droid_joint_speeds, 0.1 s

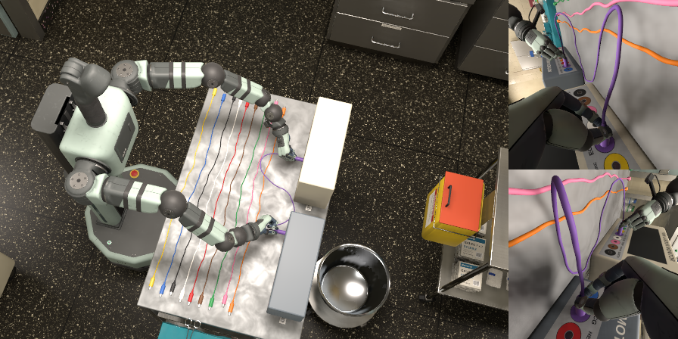R joints 97 -4 -22 51 -50 14 -77, 698 -110 53, 74 0 -67, 1 100 1, 0, tips 15 31 105, 15 46 106, 5 37 56, -9 35 49. L joints 94 19 12 47 -39 -17 -105, 699 197 52, 71 -1 -70, 1 100 0, 0, tips 17 -31 105, 15 -48 106, 5 -37 56, -8 -35 49. Torso joints 750. Base. Camera 715 -696 2026, -7 38 -92, 97 25 2

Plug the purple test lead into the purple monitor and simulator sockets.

[0.18, -0.10, -0.04, 0.46, -0.07, 0.21, -0.17, 1.00, 0.013, -0.034, 0.007, -0.003, 0.029, 0.006, 0.000, 0.000, 0.000, 0.000, 0.000, 0.000, 0.27, 0.04, -0.19, 0.55, -0.03, 0.29, -0.14, 1.00, 0.013, 0.027, 0.011, -0.002, -0.030, 0.014, 0.000, 0.000, 0.000, 0.000, 0.000, 0.000, -0.001, 0.004, 0.000, 0.00]
